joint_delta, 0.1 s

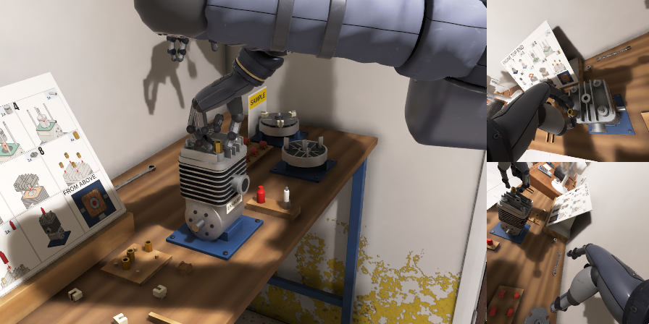R joints 107 57 -112 75 130 -61 -54, 600 -326 1093, 0 0 -100, 48 88 0, 96, tips 15 -12 123, 24 104 125, 7 106 125, -10 40 66, -21 39 59. L joints 100 17 -108 122 56 -88 118, 444 14 1017, 0 0 -100, -99 -16 0, 19, tips 15 -30 124, 24 -64 126, 6 -63 125, -10 -40 66, -21 -39 59. Torso joints 754. Base. Camera 176 841 1380, 24 -88 -42, -97 -25 -1

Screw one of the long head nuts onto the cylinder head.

R500500500501500500501500t500500500i500502499m500500500r500500500l500500500 L501500500500501501499495t500496500i500505500m500504500r500501500l500500500 B500500500
